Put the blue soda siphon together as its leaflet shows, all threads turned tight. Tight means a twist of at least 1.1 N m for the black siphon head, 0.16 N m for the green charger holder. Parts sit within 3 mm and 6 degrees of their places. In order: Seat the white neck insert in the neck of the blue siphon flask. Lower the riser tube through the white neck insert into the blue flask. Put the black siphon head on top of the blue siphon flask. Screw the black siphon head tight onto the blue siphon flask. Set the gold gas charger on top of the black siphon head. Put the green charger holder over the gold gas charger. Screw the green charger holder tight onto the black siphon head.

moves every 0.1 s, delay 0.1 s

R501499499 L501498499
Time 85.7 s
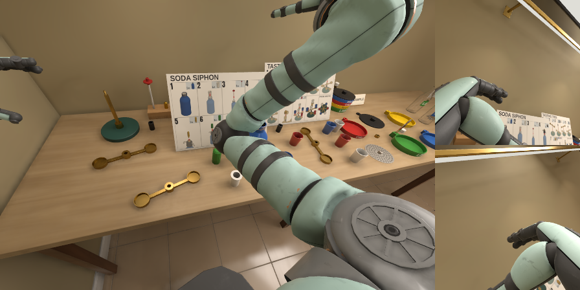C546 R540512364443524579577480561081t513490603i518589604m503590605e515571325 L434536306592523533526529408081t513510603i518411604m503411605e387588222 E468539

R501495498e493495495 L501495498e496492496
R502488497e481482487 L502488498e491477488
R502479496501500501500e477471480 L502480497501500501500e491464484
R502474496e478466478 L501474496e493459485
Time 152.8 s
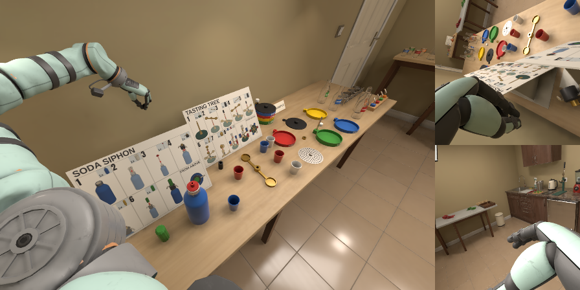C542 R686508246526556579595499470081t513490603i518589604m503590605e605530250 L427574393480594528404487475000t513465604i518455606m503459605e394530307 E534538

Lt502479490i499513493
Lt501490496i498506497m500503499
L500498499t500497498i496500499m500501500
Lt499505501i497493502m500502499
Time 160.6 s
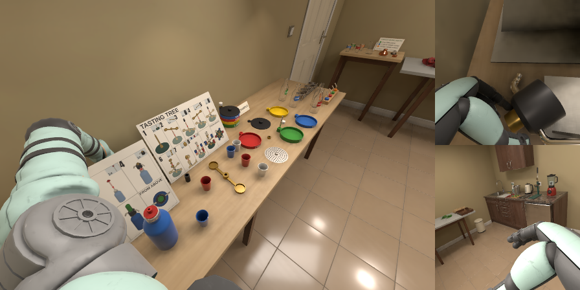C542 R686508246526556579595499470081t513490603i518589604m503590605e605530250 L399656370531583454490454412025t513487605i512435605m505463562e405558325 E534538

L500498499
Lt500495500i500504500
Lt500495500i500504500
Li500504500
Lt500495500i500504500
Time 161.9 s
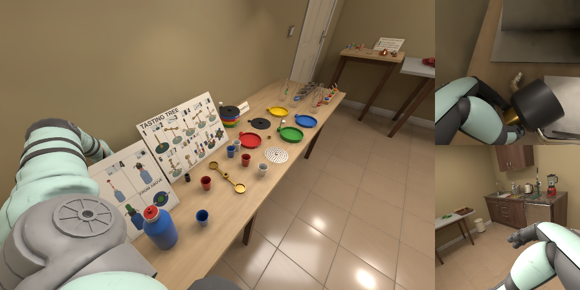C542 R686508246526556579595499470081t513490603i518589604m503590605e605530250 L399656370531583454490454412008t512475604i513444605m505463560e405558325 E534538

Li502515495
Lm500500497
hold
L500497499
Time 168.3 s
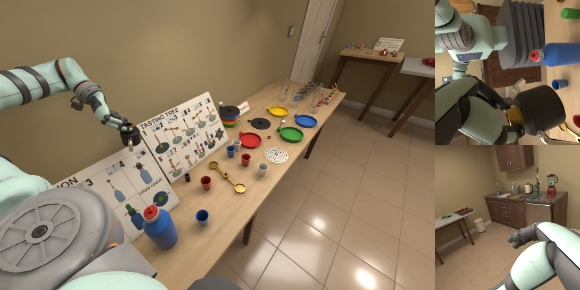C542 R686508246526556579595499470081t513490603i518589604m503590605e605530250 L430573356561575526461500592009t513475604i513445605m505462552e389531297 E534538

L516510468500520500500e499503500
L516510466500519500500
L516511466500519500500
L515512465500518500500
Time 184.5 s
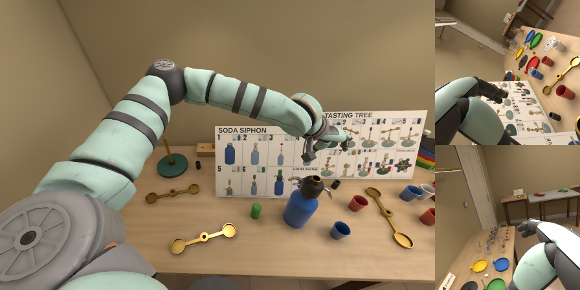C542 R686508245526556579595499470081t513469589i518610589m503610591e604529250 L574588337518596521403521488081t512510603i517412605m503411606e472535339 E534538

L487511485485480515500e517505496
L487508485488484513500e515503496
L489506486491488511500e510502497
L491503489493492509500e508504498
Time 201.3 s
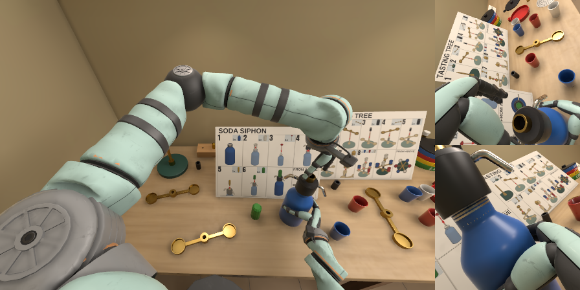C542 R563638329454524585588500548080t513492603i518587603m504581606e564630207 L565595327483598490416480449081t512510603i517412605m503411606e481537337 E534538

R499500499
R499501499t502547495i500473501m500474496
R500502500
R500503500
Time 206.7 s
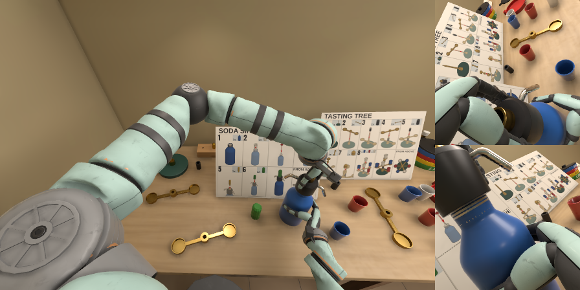C541 R564639329454524585588499548074t515496604i519584603m506582606e564630208 L565610328483598490416480449063t513496606i517419607m503422605e482547338 E534538

Lt501481499i500508501m500505500
Lt502473495i500514500m500507499
Lt502472495i500514500m500507499
Lt502470492i500517498m500509498
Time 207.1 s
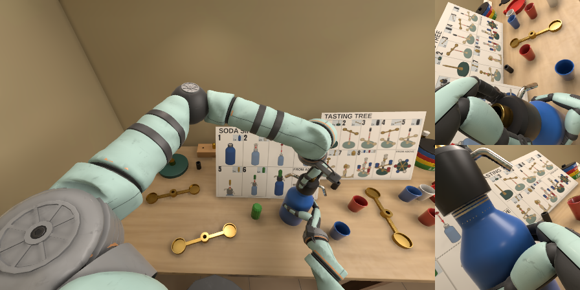C541 R564639330453524585588500548074t515497604i519585603m506583606e564630208 L565610328483598490416480449051t513491606i517426608m503427605e482547339 E534538

Rt497543494m498471496 L501499501499500500500t502470492i499518497m500511498
hold
L501499500500502500500
L501498500500505500500i500516499m501509499
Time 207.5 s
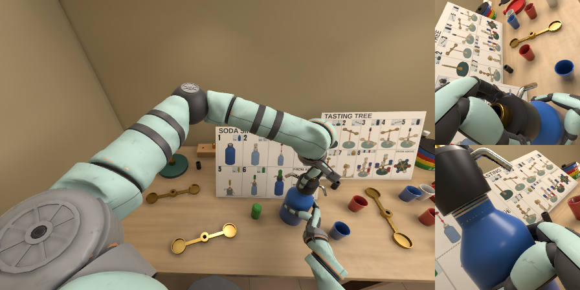C541 R564639330453524585588500548074t516497604i519585603m505583606e564630208 L565610328483598489416480449049t513490605i517427607m503428605e482547339 E534538

L501498500500513500500
L501498499500524500500
L501498498500536500500
L501499498500546500500
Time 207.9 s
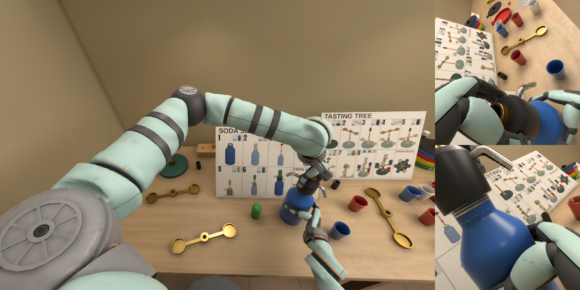C541 R564639329454524585588499548074t516497604i519584603m505583606e564630208 L565610328481598493408480467049t514490605i517427607m503428605e481549339 E534538

L501499498499552500500
L501498498499555500500
L500498497500555500500t499470493i500518499
L500499497500555500500
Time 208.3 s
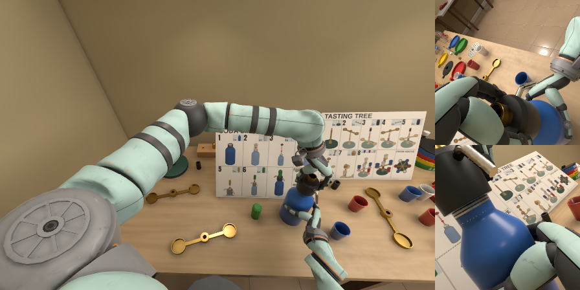C541 R564639329454524585588499548074t516497604i519584603m505583606e564630207 L565610328481598508410480539049t515489605i517426607m503428605e481558339 E534538

L499498497499556500500
Rt496544494i499470501 L499498497499555500500
L499498498500555500500
L498498498501555500500
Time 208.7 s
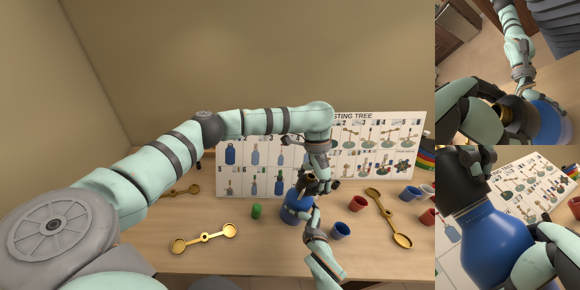C541 R564639329454524585588499548074t515497604i519584603m505583606e563630207 L565610328492598517460481589049t514489605i518426607m503428605e492562333 E534538

L498498498501555500500
L498498499501555500500t498471493
L498498500501555500500
L498498500502555500500e516493486
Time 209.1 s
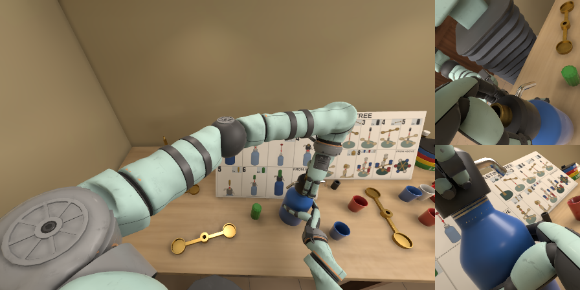C541 R563639329454524585588499548075t514496604i520584603m505583606e563630207 L565610328510598516548481586049t514489605i518426607m503428605e504561325 E534538

L498498501502556500500e510488493
L498498502501556500500e505485498
L498498502501555500500e499489503
L498498503501554499500e493496508
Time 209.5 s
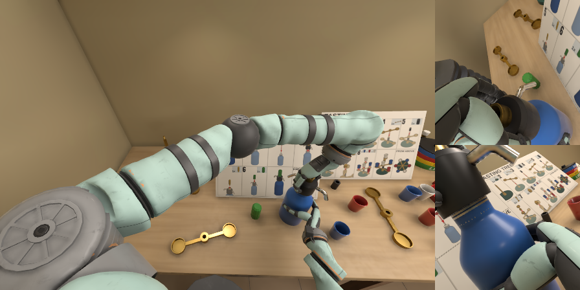C541 R563639329454524585588499548074t514497604i520584603m505583606e563630208 L565610328519598505593480531050t513489605i518426607m503428605e508557321 E534538

L499498503500554499500
L500498503500554499500
L500498502500549499500
L500498502500540499500
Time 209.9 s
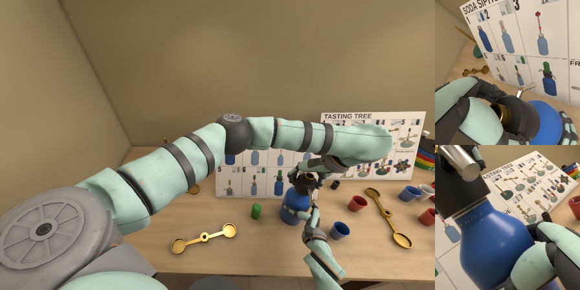C541 R563639330454524585588499548075t514496604i520584603m505583606e563630208 L565611328516598490586481452049t512489605i518426607m503427605e504560325 E534538

L500498502500527499500
L500498501500511499500t502471493m501511498
L500498501
hold
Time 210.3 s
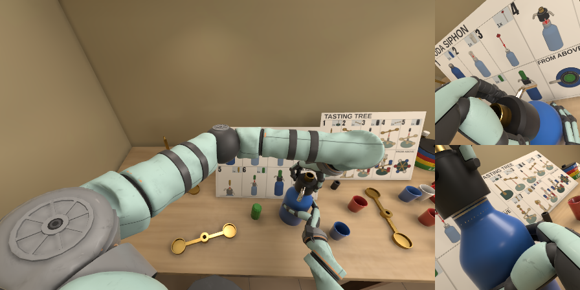C541 R564639330454524585588500548074t515497604i520584603m505583606e563630208 L565611328509598483550481416049t511489605i518426607m503427605e500568327 E534538

hold
Lt501485498i499509500m500506499
Lt499500500i499500500m500501500
L499495501t500501500i500499500m500499500
L499492501499498499500t500501500i501498500m500498500
L499486501499493499500t501500500i501497500m500497500
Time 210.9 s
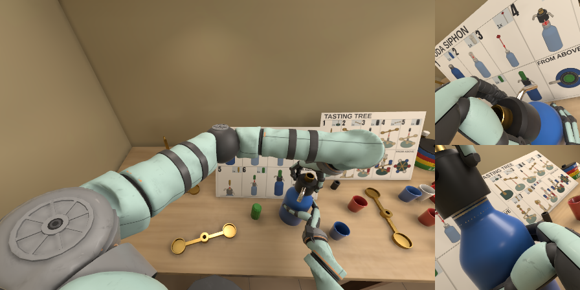C541 R563639330453524585588499548074t515497604i520584603m505583606e563630208 L565610328510598483550481416054t511493605i517426607m503427605e499567327 E534538

L499483500500486500500t501501500i500497501m500497500
L499485499500475500500t501509499i500491499m500493500
L499490499499464500500i500492498m500496500
L499494499499454500500t501507500
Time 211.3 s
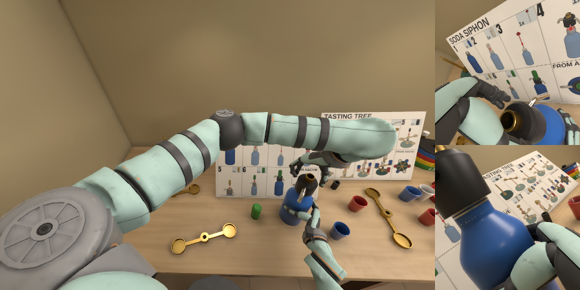C541 R564639329453524585588499548075t514496604i520584603m505583606e563630208 L565604328514598487572480434064t512497604i518419607m503422605e502558327 E534538

Rt498544494i498469501m499471496 L499497498500447500500i500497499
L499498498500445500500i500499499
L499498498500444500500t500499500i500500499
L499498499500444500500i500501499
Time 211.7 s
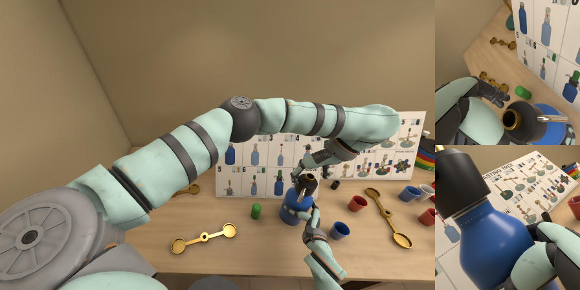C541 R563639329453524585588499548074t514496604i520584603m505583606e563630208 L565603328520598499598480496070t513502605i518418607m503421605e508548322 E534538

L500499498500444500500i500500498e498505503
L500499498500445500500i500498498e490514511
L500499499499445500500i500499498e483521517
L500499500499444500500
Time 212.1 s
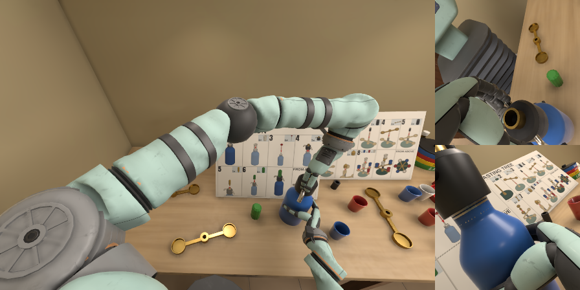C541 R563639329453524585588499548074t514497604i520584603m505583606e563630208 L565603328512598516558480579068t513501604i518421606m503421605e507549323 E534538

L501499500500443501500e474508519
L501499500500444500500
L501499500500444500500
Rt499544494 L501499501500444500500
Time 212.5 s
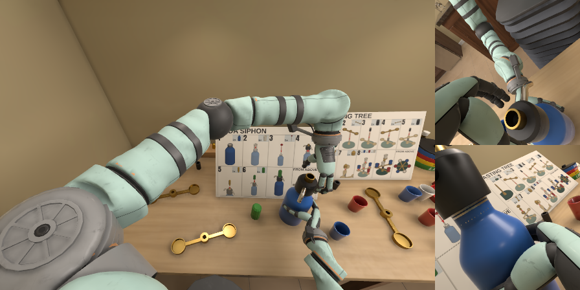C541 R563639329453524585588499548075t514496604i520584603m505583606e563630207 L565603328495598519478480595068t513501604i518420605m503421605e495553332 E534538

L501499502500444500500e470486514
L500499502500444499500
L500499501500444499500
L500499501500445500500
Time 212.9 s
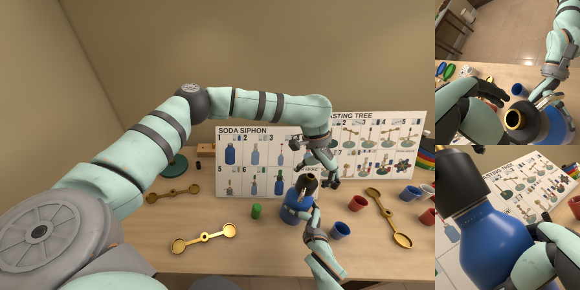C541 R563639329453524585588499548074t515497604i520584603m506583606e564630207 L565603328483598511418480553068t513501604i518420605m503421605e483547338 E534538

L500499501500444500500e502461493
L500499501500444500500
L499499501500444500500
L499499501500443500500
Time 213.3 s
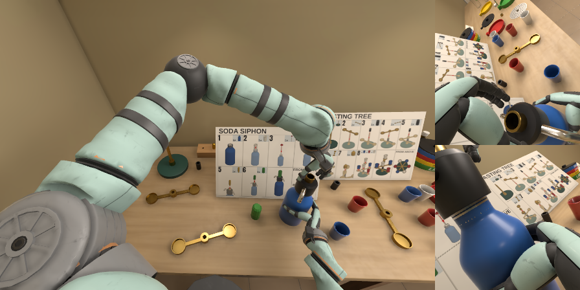C541 R564639329453524585588499548074t515497604i520584603m506583606e564630208 L565603328481598492409479463068t513501604i518420605m503421605e483532336 E534538

L499498501500443500500
L498498500500443500500
L498499500500443500500
L498499500500443501500
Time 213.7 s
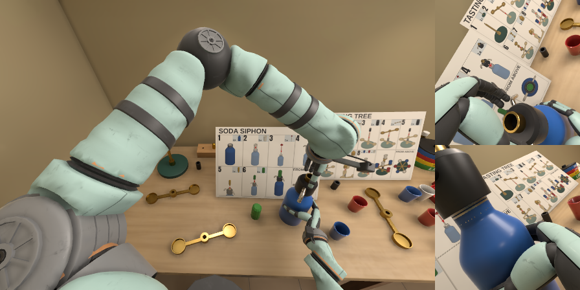C541 R564639329453524585588499548075t515496604i520584603m506583606e563630208 L565603329495598480470479407068t513501604i518420605m503421605e494520326 E534538

L498500500500445501500
L498504499500454501500
L498509498500465501500
L499514498500481501500
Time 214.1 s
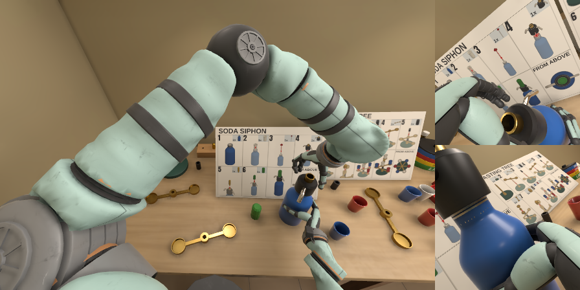C541 R563639330453524585588499548074t515497604i520584603m506583606e563630208 L565605329509598481542479412068t513501604i518420605m503421605e505519315 E534538

L499516499500494500500
L499510500
L499503500
hold
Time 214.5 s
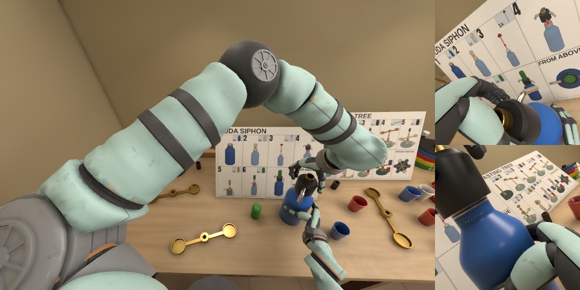C541 R563639329453524585588499548074t515497604i520584603m506583606e563630208 L565610329511598483552480417068t513501604i518420605m503421605e509523313 E534538

hold
L499499499t500497500i500503500m500503500
Lt500495500i500505500m500505500
L499499499500501500500t500495500i500505500m500505500
Lt500495500i500505500m500505500
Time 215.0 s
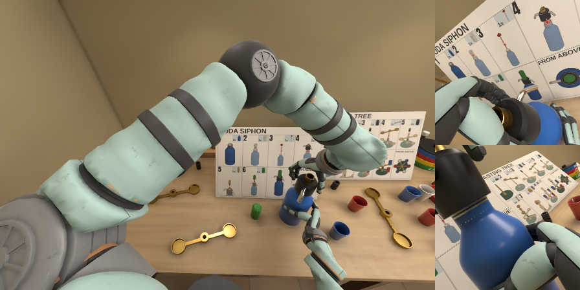C541 R563639329453524585588499548075t515496604i520584603m506583606e563630208 L565610328511598483552480417063t513499604i517423605m503423605e509523313 E534538

Rt500544494i497469501 Lt500495500i500505500m500505500
L499498500500501500500t500495500i500505500m500505500
L499498500500504500500t500495500i500501500m500505500e500497498
L500499500500508500500t500494500i500504500m500502500
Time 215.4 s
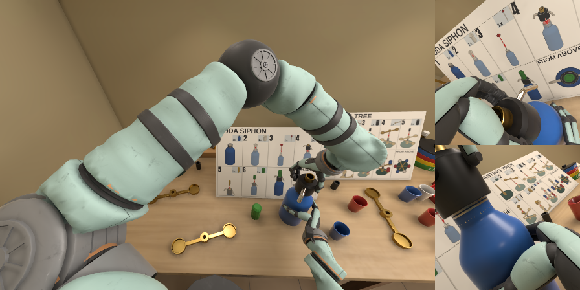C541 R563639329453524585588499548074t515496604i520584603m505583606e563630208 L565610328510598483550480416053t513494604i517428605m503428605e509523313 E534538

L500499500500518500500t500480498i500513499m501505499
L500499501500529500500t501468494i500521497m501510498
L501499501500541500500t500466492i500523496m501511498
L501499501499549499500t500465491i500524496m501513498
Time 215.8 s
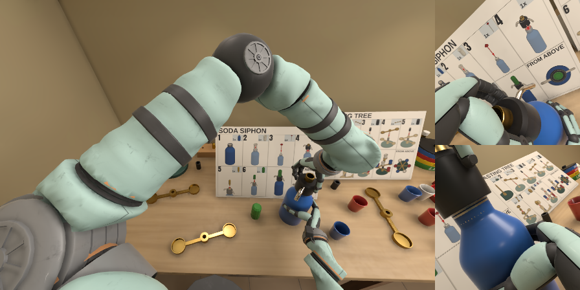C541 R563639329454524585588499548074t515497604i520584603m505583606e563630208 L565610328505598481526480406050t514492604i518429605m503429605e506521315 E534538

L501499500499553499500
L501499500499554499500
L501499499499553499500
L501499498499554500500
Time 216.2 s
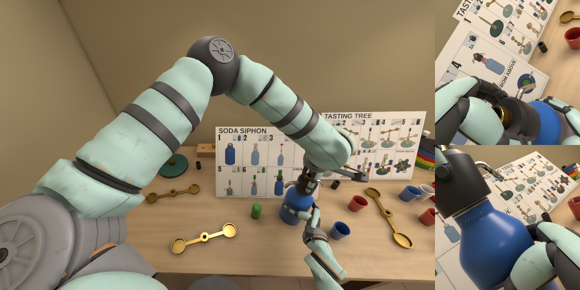C541 R564639329454524585588499548075t516496604i519584603m505583606e563630208 L565610328490598483452480415049t514491605i518429605m503429605e495524327 E534538

L501499498499554500500
L501499499499554500500
L500499498499553500500
L500499498499554500500
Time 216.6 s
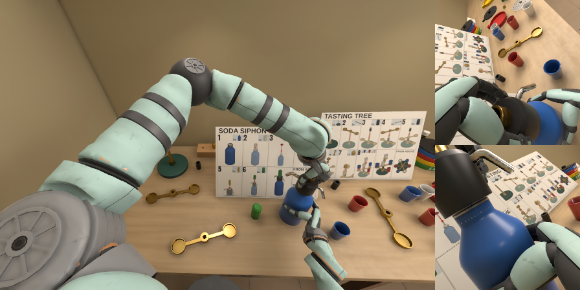C541 R564639329454524585588499548074t516497604i519584603m505583606e563630207 L565610328480598496405480477049t514491605i519429605m503429605e484535336 E534538

L500499498499554500500
L499499498499553501500
L499499497499554501500
L499499497499554501500e525518489
